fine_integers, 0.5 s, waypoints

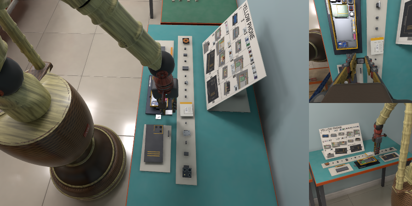R 565 117 74, 11 1 -99, 99 13 11, 29. Base. Camera 612 -294 835, -13 49 -86, 98 19 -3
56479,11730,7389,20248,23006,1181,2920,0,0,0

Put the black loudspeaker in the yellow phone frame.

52969,17064,6403,20134,22835,1621,2428,61,24,2
